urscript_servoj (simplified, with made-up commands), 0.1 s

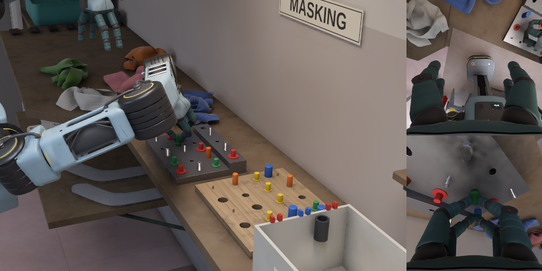R joints 119 39 -111 97 -84 64 127, 574 -129 52, 41 15 -90, -34 94 0, 5, tips 18 -9 131, 19 12 131, -19 5 130, -19 -4 130. L joints 148 5 -134 51 -27 106 -59, 486 103 271, 0 0 -100, 0 -100 0, 112, tips 19 66 131, 19 -66 131, -19 -66 131, -19 66 131. Torso joints 473. Base. Camera -342 -1242 667, 61 68 -40, 75 -67 0
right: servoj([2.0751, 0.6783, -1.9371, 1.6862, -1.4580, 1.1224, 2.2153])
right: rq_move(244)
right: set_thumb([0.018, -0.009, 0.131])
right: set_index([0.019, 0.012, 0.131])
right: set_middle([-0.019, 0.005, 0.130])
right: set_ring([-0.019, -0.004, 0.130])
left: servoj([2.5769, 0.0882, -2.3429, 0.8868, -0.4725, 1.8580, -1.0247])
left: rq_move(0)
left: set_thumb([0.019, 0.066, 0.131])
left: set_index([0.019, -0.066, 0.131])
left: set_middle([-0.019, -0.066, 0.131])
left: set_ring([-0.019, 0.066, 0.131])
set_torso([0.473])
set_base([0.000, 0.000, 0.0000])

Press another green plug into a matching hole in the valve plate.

right: servoj([2.0633, 0.6766, -1.9697, 1.6973, -1.4773, 1.0821, 2.2289])
right: rq_move(255)
right: set_thumb([0.018, 0.016, 0.116])
right: set_index([0.019, -0.027, 0.102])
right: set_middle([-0.019, -0.027, 0.105])
right: set_ring([-0.019, 0.028, 0.104])
left: servoj([2.5764, 0.0884, -2.3430, 0.8876, -0.4726, 1.8570, -1.0246])
set_base([0.000, 0.000, -0.0001])
